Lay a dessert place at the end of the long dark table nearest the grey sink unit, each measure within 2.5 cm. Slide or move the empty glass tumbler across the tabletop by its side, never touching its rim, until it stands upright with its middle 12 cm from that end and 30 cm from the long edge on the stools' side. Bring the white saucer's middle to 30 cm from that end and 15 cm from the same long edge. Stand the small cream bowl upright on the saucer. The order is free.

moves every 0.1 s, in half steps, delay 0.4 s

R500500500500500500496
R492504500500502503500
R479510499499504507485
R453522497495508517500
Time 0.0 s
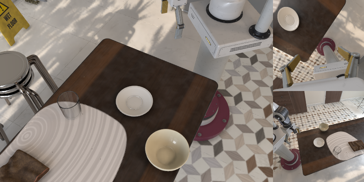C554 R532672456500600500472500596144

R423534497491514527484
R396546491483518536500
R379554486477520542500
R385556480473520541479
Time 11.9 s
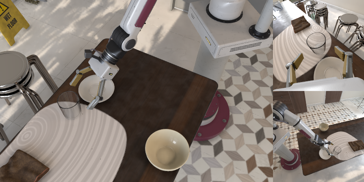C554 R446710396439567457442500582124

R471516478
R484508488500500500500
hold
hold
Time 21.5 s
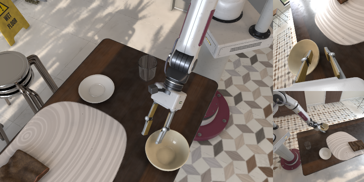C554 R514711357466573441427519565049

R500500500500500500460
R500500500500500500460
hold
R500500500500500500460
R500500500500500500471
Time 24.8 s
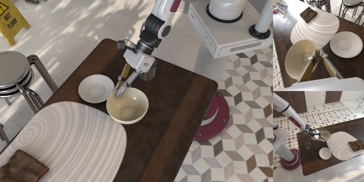C554 R481700398450573454451519585011

R427522596497522500500
R440528578497518500500
R455534559497514500500
R473536535500508500500
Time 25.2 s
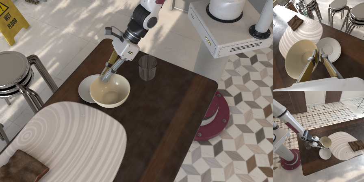C554 R467701416444574462463518591011

R486536517
R495526506
R499516501499500501537
R500506500499500501500
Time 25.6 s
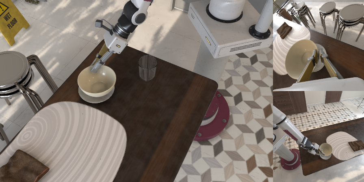C554 R456706430440573468473519594011

hold
hold
hold
hold
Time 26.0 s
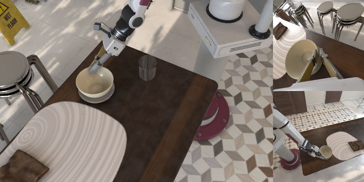C554 R454711433439573470475518595011

hold
hold
hold
hold
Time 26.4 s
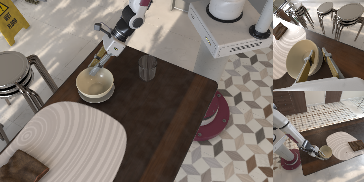C554 R454711433439573470475519595045

R503488503
R507472507
R517444514
R525422520
R535406527
R545400531499500501500
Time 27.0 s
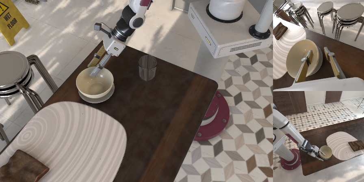C554 R454710433439573469475519595048

R553402531499500504500
R556410531499500504500
R549430527499500504500
R535452519
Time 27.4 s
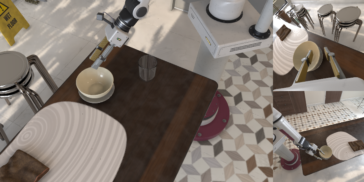C554 R458699436439573469475519595048

R520476511
hold
hold
hold
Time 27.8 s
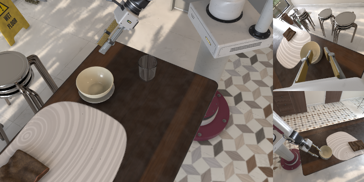C554 R467683441437571469474519595048

hold
hold
hold
hold
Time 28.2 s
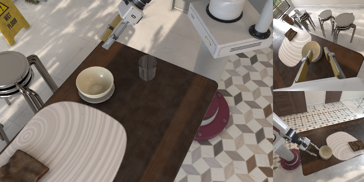C554 R470680443437571468474519595048

hold
hold
hold
hold
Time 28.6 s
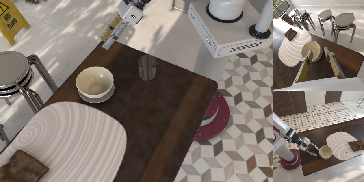C554 R470680442437571468474519595048

hold
hold
hold
hold
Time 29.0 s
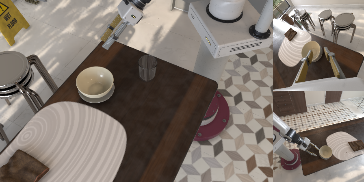C554 R470680442437571468474519595048

done
